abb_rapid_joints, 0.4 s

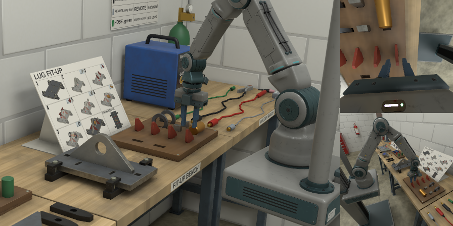R joints 8 32 -8 113 8 36 -120, 510 -113 916, 0 0 -100, -99 -15 0, 33. Torso joints 549. Base. Camera -546 1505 1524, 55 -78 -29, -80 -59 6
MoveAbsJ [7.6,31.9,-8.2,113.2,7.7,35.5,-119.6], vmax, fine, tool0;
g_MoveTo 32.9;
Set_torso [549.3];
Set_base [0.0,0.0,0.0];

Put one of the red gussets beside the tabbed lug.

MoveAbsJ [8.3,34.5,-7.4,114.0,8.1,32.0,-119.9], vmax, fine, tool0;
